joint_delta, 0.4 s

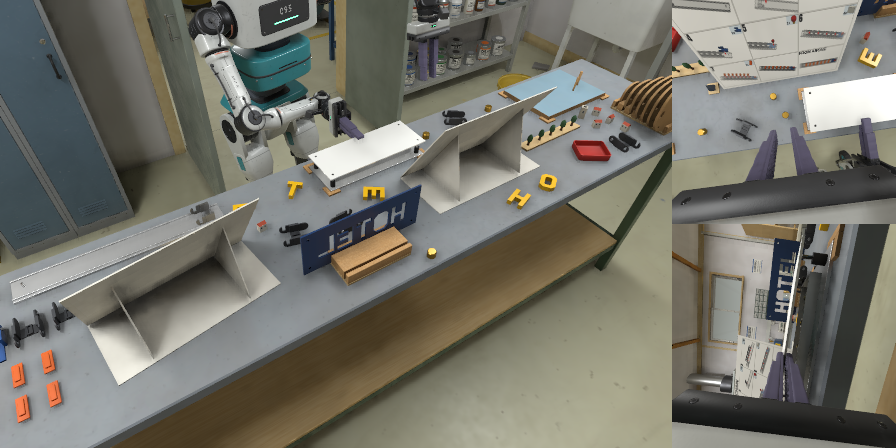R joints 38 6 -92 90 -51 -101 7, 513 -16 53, 97 -23 0, 0 2 -100, 4. L joints 105 38 -90 79 -86 90 -151, 584 221 217, 20 -5 -98, -22 -98 0, 24. Torso joints 380. Base. Camera 1386 -936 940, -51 48 -71, 69 73 -1

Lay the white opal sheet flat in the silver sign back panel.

R497498495486494503503496 L500500500501500500500500 B500500500
